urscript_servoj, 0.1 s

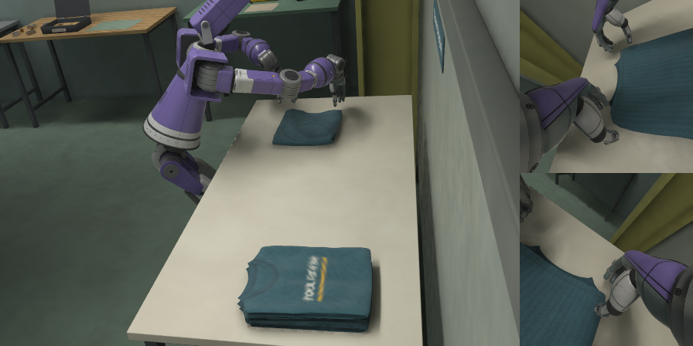R joints 99 8 -69 48 77 -65 -28, 638 16 868, -7 -13 -99, 46 87 -15, 54, tips 15 12 124, 21 81 125, 4 81 125, -13 82 122. L joints 104 47 -92 129 49 -87 92, 429 112 885, -19 -3 -98, -97 -14 19, 55, tips 15 -12 124, 21 -81 125, 4 -82 126, -13 -82 121. Torso joints 414. Base. Camera -114 -2184 1858, 14 86 -50, 97 -23 -13
servoj([1.7251, 0.1336, -1.1988, 0.8361, 1.3410, -1.1356, -0.4938]) # right
rq_move(112) # right
set_thumb([0.015, 0.012, 0.124]) # right
set_index([0.021, 0.081, 0.125]) # right
set_middle([0.004, 0.081, 0.125]) # right
set_ring([-0.013, 0.082, 0.122]) # right
servoj([1.8099, 0.8123, -1.5979, 2.2456, 0.8611, -1.5267, 1.6121]) # left
rq_move(110) # left
set_thumb([0.015, -0.012, 0.124]) # left
set_index([0.021, -0.081, 0.125]) # left
set_middle([0.004, -0.082, 0.126]) # left
set_ring([-0.013, -0.082, 0.121]) # left
set_torso([0.414])
set_base([0.000, 0.000, 0.0000])

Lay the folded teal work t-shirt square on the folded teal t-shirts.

servoj([1.7270, 0.1274, -1.2006, 0.8259, 1.3428, -1.1435, -0.5006]) # right
servoj([1.7912, 0.7773, -1.5826, 2.2332, 0.8558, -1.6101, 1.7471]) # left
set_base([0.000, 0.000, 0.0003])
